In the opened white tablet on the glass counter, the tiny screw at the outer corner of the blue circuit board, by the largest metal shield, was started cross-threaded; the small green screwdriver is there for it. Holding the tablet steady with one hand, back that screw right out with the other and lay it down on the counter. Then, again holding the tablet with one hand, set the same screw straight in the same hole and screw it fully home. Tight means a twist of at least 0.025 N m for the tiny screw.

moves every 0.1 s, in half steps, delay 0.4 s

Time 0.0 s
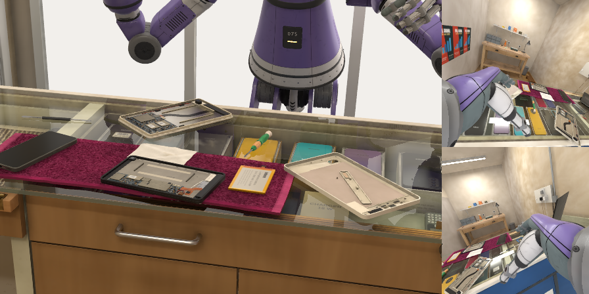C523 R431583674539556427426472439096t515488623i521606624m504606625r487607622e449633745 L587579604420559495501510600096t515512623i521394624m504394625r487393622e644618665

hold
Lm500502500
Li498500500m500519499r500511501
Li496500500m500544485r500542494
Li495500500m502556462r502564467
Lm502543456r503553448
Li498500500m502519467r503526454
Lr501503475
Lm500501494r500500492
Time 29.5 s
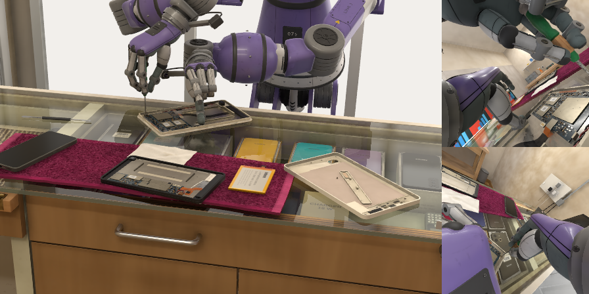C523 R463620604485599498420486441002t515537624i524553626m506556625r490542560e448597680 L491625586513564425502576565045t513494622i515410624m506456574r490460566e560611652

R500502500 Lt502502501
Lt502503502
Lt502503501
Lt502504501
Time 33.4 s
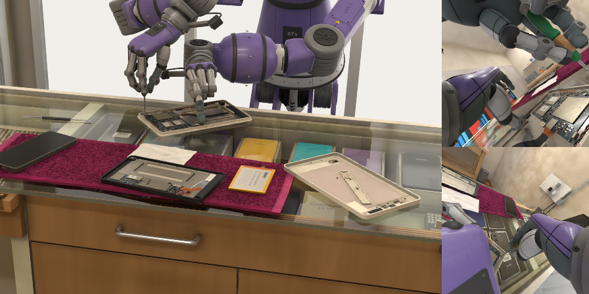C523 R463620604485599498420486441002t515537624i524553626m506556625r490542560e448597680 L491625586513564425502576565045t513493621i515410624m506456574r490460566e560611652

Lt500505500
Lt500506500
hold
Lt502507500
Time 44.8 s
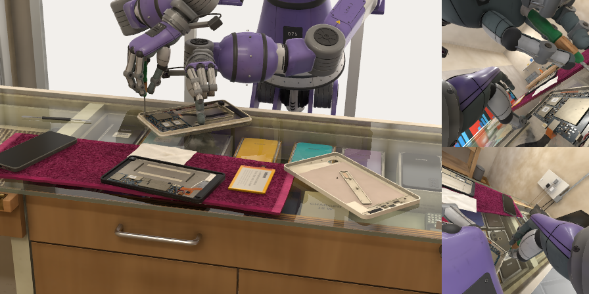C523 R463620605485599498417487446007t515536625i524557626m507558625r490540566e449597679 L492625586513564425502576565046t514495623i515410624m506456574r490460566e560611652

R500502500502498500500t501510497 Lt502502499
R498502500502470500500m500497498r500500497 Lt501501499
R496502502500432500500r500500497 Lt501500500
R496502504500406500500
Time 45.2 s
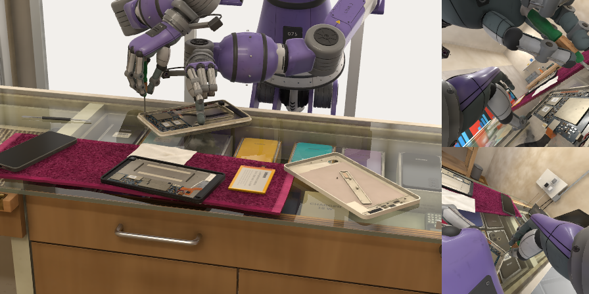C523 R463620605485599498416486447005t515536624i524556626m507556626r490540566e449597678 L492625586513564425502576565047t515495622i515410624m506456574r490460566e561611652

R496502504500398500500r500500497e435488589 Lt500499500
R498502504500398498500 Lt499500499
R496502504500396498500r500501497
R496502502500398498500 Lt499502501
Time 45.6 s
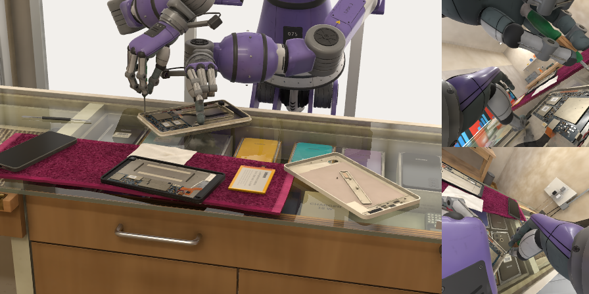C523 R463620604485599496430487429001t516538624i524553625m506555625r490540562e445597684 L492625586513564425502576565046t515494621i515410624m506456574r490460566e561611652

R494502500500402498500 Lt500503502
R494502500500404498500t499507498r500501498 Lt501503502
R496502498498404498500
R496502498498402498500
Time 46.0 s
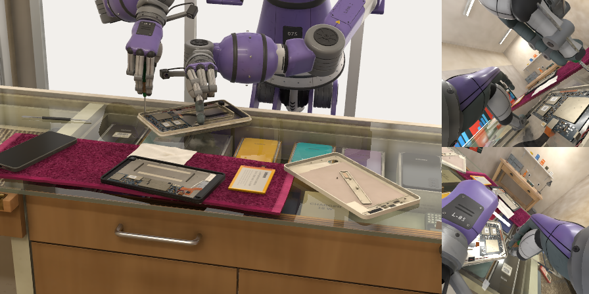C523 R463621605491599488496488401001t516539624i524554626m506555625r490540559e434595700 L492625586513564425502576565045t515493621i515410624m506456574r490460566e561611652

R496502496500398498500i498494498r500502499
R500502498500418498500 Lt501503500
R502502500500458500500
hold
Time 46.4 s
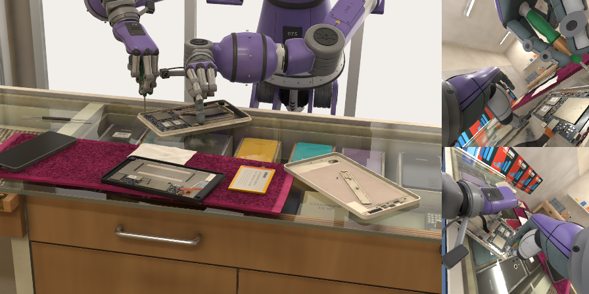C523 R462620605501599486560488421001t516539624i524554626m506555625r490542557e434594700 L491625586513564425502576565045t514493623i515410624m506456574r490460566e560611652

Lt502503500
hold
hold
Lt502504500
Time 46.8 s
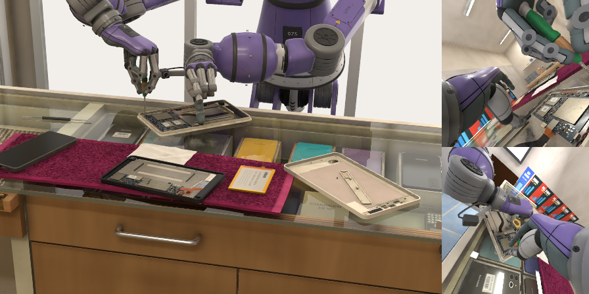C523 R462620605510599488592486463001t516538624i524553626m506555625r490543556e441593687 L491625586513564425502576565045t514493623i515410624m506456574r490460566e560611652

Rt500505498i499497499m500498499
Rt500501500i500499500m500499500
Rt500499500i500501500m500501500
Rt500499500i500501500m500502500
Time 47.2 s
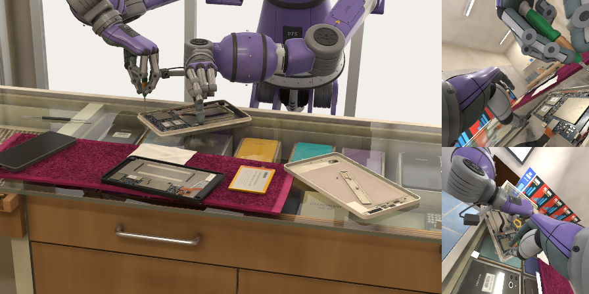C523 R462620605509599488592487464001t516538624i524553626m506555625r490544556e441593686 L491625586513564425502576565045t515493623i515410624m506456574r490460566e560611652

Rt500498500i500502500m500503500 Lt501503500
Rt500497500i500503500m500504500
Rt500496500i500505500m500505500 Lt500503499
R500502498t500498500i500504500m500505500
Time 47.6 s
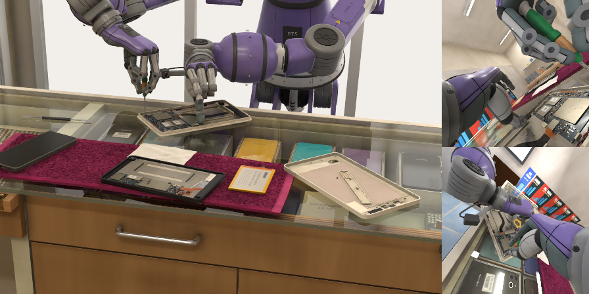C523 R462620605509599488592487464002t516537625i524554626m506555625r490544556e441593686 L492625586513564425502576565045t515493623i515410624m506456574r490460566e560611652

Ri500502500m500503500 Lt499503500
Ri500502500m500500501r500498504
R500502500500512500500r500499505
R500504500500548500500t499499500r500499505 Lt498502500
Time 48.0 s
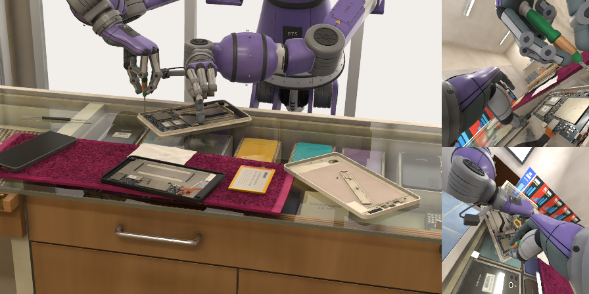C523 R462620605509599488592487464009t516534624i524557626m506559625r490544556e441593686 L492625586513564425502576565045t515493623i515410624m506456574r490460566e561611652

R500504500500582500500r500499506e453508579
R502502502500596500500
R504504502500598498500r500499504
R506504500498596498500r500499502e488508530
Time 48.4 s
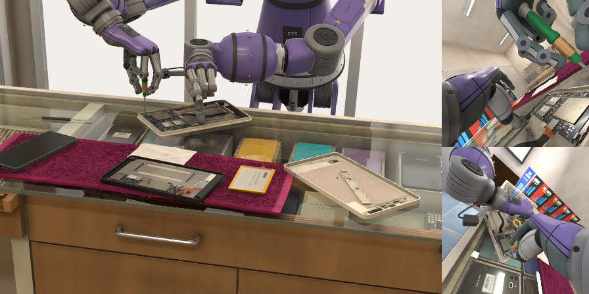C523 R462620605509599488591487461012t516533625i524560626m506561625r490542559e441593687 L491625586513564425502576565045t514493623i515410624m506456574r490460566e560611652

R504504500498596500500
R504504498498598500500
R504504496498602500500
R502504494500602500500
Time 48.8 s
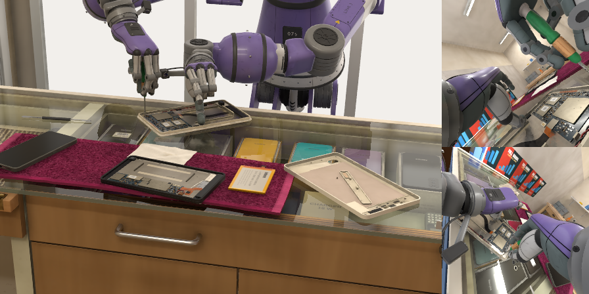C523 R462621605500599486550488414013t515533625i524561626m506560626r490541565e433594701 L491625586513564425502576565045t513493623i515410624m506456574r490460566e560611652

R502502494500602502500e551504419
R502504496500604502500
R502502496500596502500t500503500i500496500m500497500
R502502498500562502500t500505500i500494500m500494500 Lt499502500
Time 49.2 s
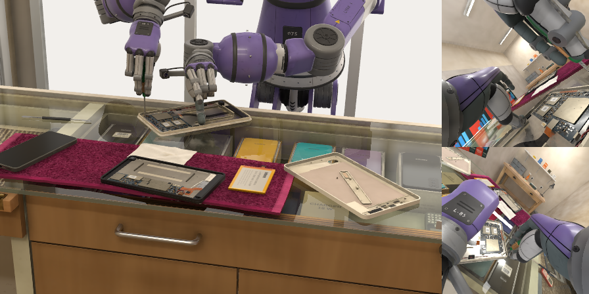C523 R462621605491599489482487402013t515533624i524561626m506560626r490540566e435596698 L491625586513564425502576565045t513493623i515410624m506456574r490460566e560611652

R500502500502526502500t500505500i500494500
Rt500505500i500493500m500494500
Rt500505500m500494500
Rt500504498i499496498m500498498
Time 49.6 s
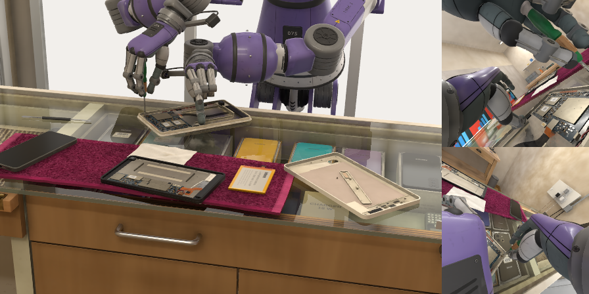C523 R462620605486599497423487438013t515533625i524560626m506560626r490540566e447597681 L491625586513564425502576565045t513493623i515410624m506456574r490460566e560611652

Rt501508497i498496497m500497497r500500497
Rt501509496i498496497 Lt499503500
R500502500500492500500t501510497i498494498m500496498r500500497
R500502500500460500500r500500497
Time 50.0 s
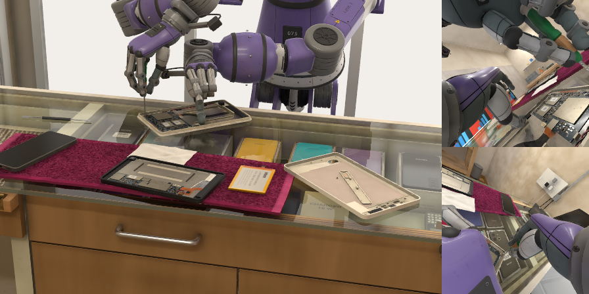C523 R462620605485599499416487447002t515537625i525554627m506554626r490540566e450597678 L491625586513564425502576565045t513493623i515410624m506456574r490460566e560611652

R498502502500422500500e441494567
R496502504500402500500r500500497
R498504504500398500500
R498504502500398498500t500509497m500497499r500501497
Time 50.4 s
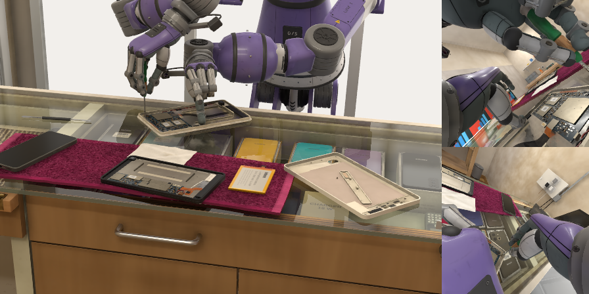C523 R463621605485599499417487445001t515538624i524555626m506554625r490540563e449598679 L491625586513564425502576565045t512493623i515410624m506456574r490460566e560611652

R496502502500398498500
R496502502500398498500
R496504500500402498500r500501498
R496504500500404498500
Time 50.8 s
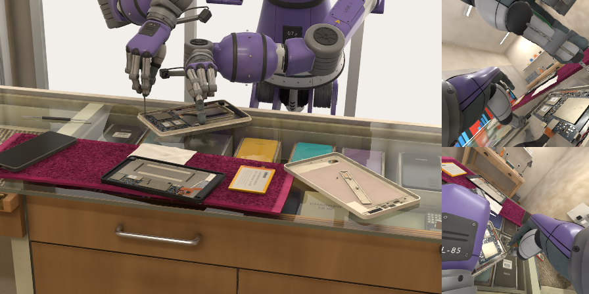C523 R462621605488599491465487407000t516538624i524555626m506553625r490540560e437596694 L492625586513564425502576565045t512493623i515410624m506456574r490460566e560611652

R496502498500402498500
R496504498500402498500
R498504498500402498500t499507498i499494498m500497499r500501500
R500502498500428498500t500503499i500497499m500499499
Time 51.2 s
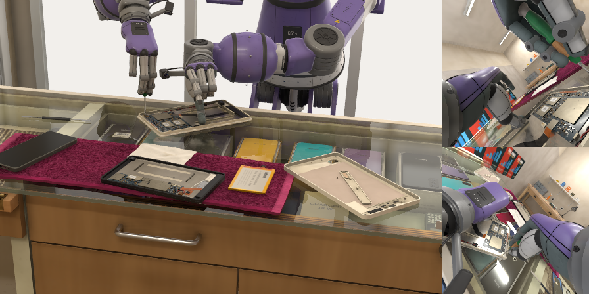C523 R462621605497599486535488407000t516539624i524555626m506553625r490541557e433594702 L491625586513564425502576565045t512493623i515410624m506456574r490460566e560611652

R502502500500466500500t500499500i500501500m500501500r500499500
Ri500502500m500502500r500499500
Rt500499500i500503500m500503500
Rt500498500i500503500m500503500
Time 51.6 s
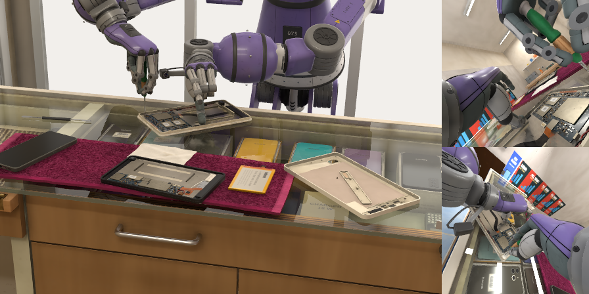C523 R462621605507599487586487451000t516539624i524555626m506553625r490542556e439594690 L491625586513564425502576565045t512493623i515410624m506456574r490460566e560611652

Rt500496500i499505500m500506500r500500501
Rt500495500i499505500m500508501r500499505
Rt500497500i500503500
Rt500499500i500501499m500503500r500499506
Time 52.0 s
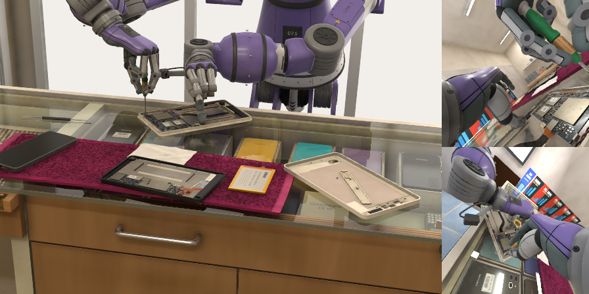C523 R462620605509599488592487464004t516537624i524556626m506554625r490542556e442593686 L491625586513564425502576565045t512493623i515410624m506456574r490460566e560611652

R500502498500504500500m500499500r500499505
R500504498500534500500r500500504e475504536
R500504500502572500500t499501500r500500503
R500504504500592500500i500499500
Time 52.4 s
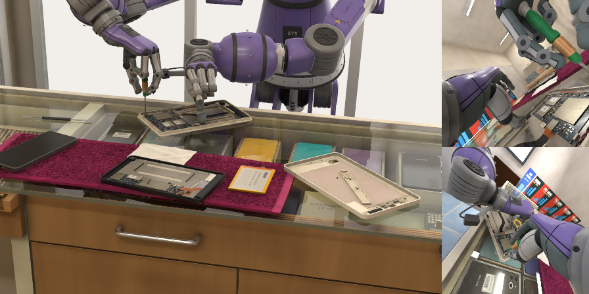C523 R462620605509599488592487464015t516532625i524562626m506562626r490541560e442593686 L491625586513564425502576565045t512493623i515410624m506456574r490460566e560611652

R502504502500596498500
R506504500498598498500e481502542
R506504500498598500500e496512516
R504504498498600500500
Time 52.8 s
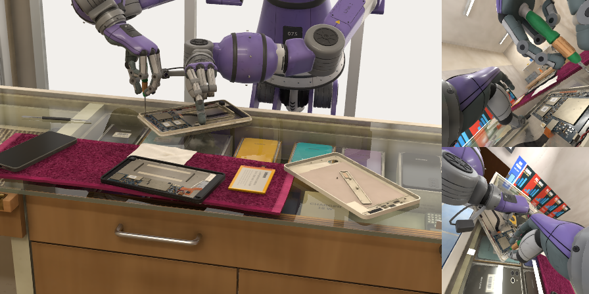C523 R462620605506599487581488442014t515532625i524561625m506561626r490540565e437594693 L491625586513564425502576565045t512493623i515410624m506456574r490460566e560611652

R504504496498600500500
R502504496500604500500
R502504496500602500500e545506423
R502504494500604500500
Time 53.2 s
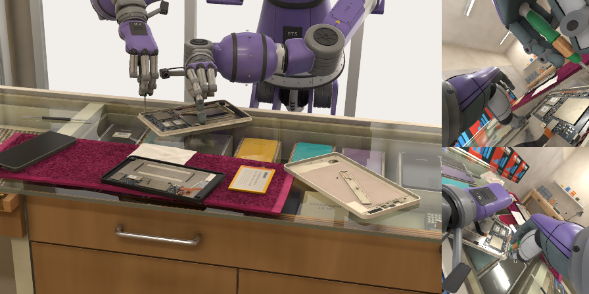C523 R462620605496599486525488404013t515533624i524560625m506561626r490540566e432595702 L492625586513564425502576565045t512493623i515410624m506456574r490460566e560611652

R500502494500602502500t500501500m500499500
R502502498500576502500t500505500i500496500m500494500e557498433
R502502500500538502500
Rt500505500i500496500m500494499
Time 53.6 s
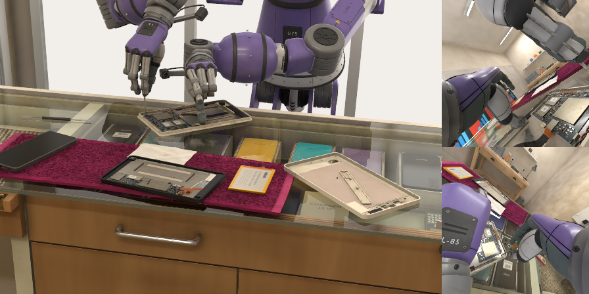C523 R462621605489599492455488412013t515533624i524560625m506561626r490540566e439597692 L491625586513564425502576565045t512493623i515410624m506456574r490460566e560611652

R498502500502502502500t500502500i500495500m500499499
Rt500500499
R500504498t500503499i500499500m500499500
Rt501507498i499499499m500496499r500500499
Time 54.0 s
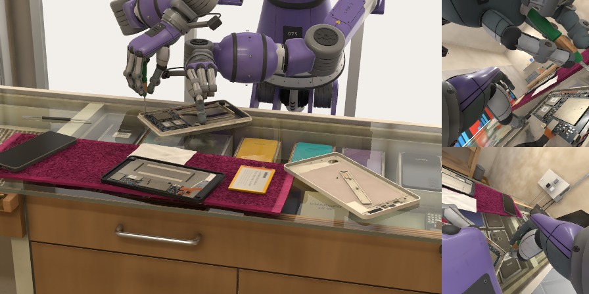C523 R463620605486599498417487446006t515536625i524558625m506557626r490540566e449597679 L492625586513564425502576565045t512493623i515410624m506456574r490460566e560611652

Rt501512497i499498498m500495498r500500497
R500502500500474500500t501511497
R498504502500434500500i499497499r500500497
R496504504500408500500r500500497
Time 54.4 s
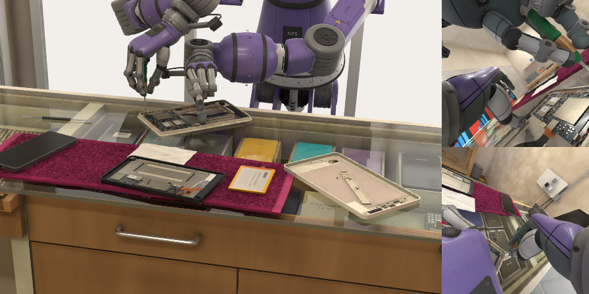C523 R463620605485599499416487447004t515536625i524555626m506556625r490540566e449597678 L492625586513564425502576565045t512493623i515410624m506456574r490460566e560611652

R496502504500400500500t500509497e435490589
R498504502500398500500r500500497
R496504502500396498500
R496504502500400498500i499495498r500501497
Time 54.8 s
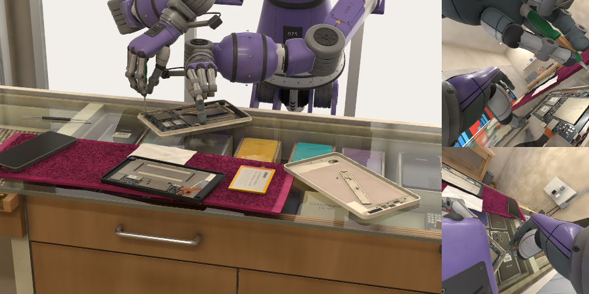C523 R463620605485599496430487430002t515538625i524556625m506554625r490540563e445597683 L492625586513564425502576565045t512493623i515410624m506456574r490460566e560611652

R494504500500400498500
R496504500500402498500
R496502498498402498500t499508497r500501498
R496504498500402498500
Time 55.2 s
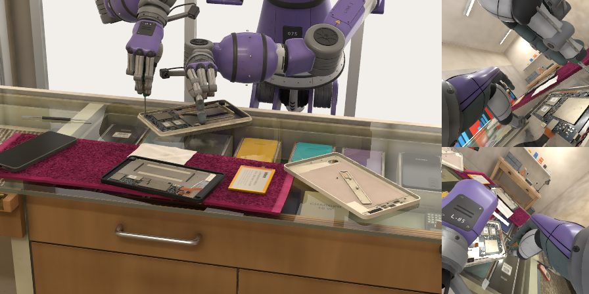C523 R463620605491599489493488401002t516539624i523556625m506554625r490540559e434595699 L492625586513564425502576565045t512493623i515410624m506456574r490460566e560611652

R496504496500400498500
R498502498500414498500
R502502500500452498500 Lt501503500
R502502500
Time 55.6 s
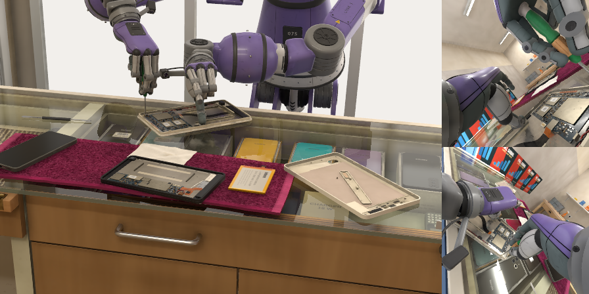C523 R462620605501599486559488420002t516539624i523556625m506554625r490541557e433594700 L491625586513564425502576565045t512493623i515410624m506456574r490460566e560611652

hold
R500502500
hold
Rt499505498i500498499m500498499r500501500
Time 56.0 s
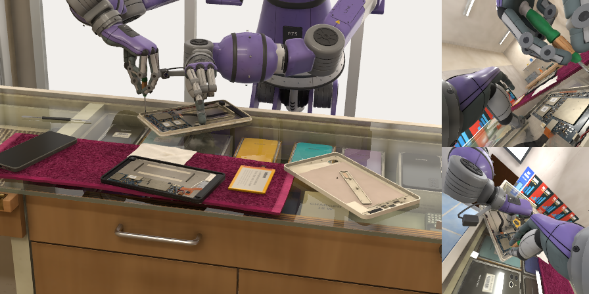C523 R462620605510599488592486463002t515538624i523556625m506554625r490542556e441593687 L491625586513564425502576565045t511493623i515410624m506456574r490460566e560611652

Rt500501500i500499500m500499500r500501500
Rt500499500i500501500m500501500r500499500
Rt500498500i500502500m500502500r500499500
Rt500498500i500503500m500503500 Lt501503500
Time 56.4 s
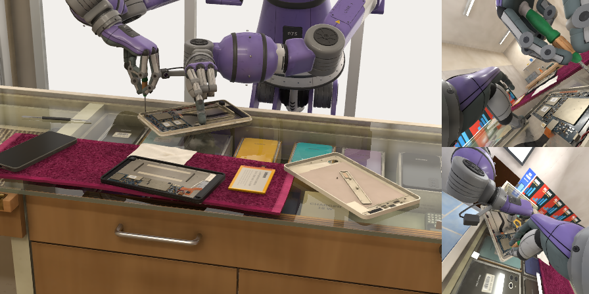C523 R462620605510599488592486464002t515538624i523555625m506554625r490542556e442593686 L491625586513564425502576565045t512493623i515410624m506456574r490460566e560611652

Rt500497500i500503500m500504500
Rm500504500
Rm500503500
hold
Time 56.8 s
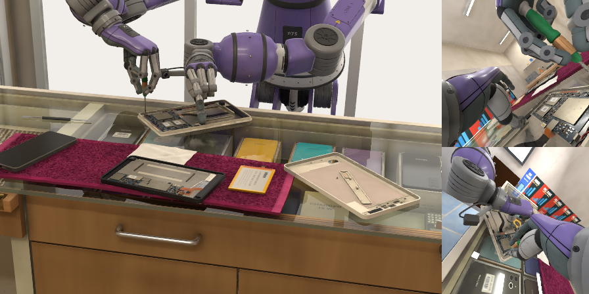C523 R462620605510599488592486464005t515536624i523557625m506555625r490542556e442593686 L491625586513564425502576565045t512493623i515410624m506456574r490460566e560611652

Rr500499504
R500502498500518502500i500501500m500501500r500499505
R500504500500558502500r500499505e461508561
R500504502500588500500r500499506
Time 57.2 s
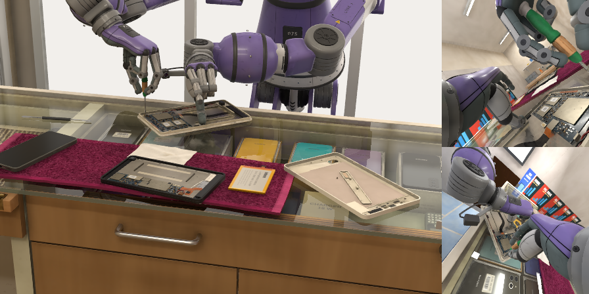C523 R462620605510599488592486464011t515534624i523559625m506559625r490542556e442593686 L492625586513564425502576565045t512493623i515410624m506456574r490460566e560611652

R502502504500598498500
R506504500498598498500r500500504 Lt501503500
R506504498498596500500e490510526
R504504498498598500500
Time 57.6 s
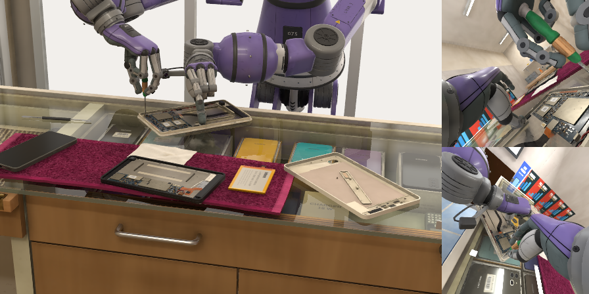C523 R462620605506599487585488449012t515533624i523560625m506560625r490541560e438594691 L491625586513564425502576565045t512493623i515410624m506456574r490460566e560611652

R504504498498600500500
R504502496498602500500
R502502494500602500500
R502504494500604500500e553504417
